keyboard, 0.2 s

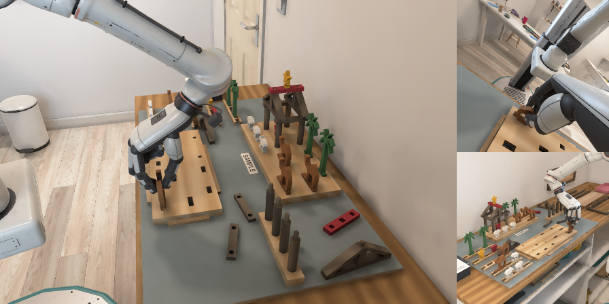R -170 522 674, -3 100 0, -97 -3 -23, 7, tips 22 52 176, 33 80 178, 9 80 178, -14 60 80, -31 59 73. Base. Camera 630, -1 54 84, 100 1 0

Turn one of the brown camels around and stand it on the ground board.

> x7
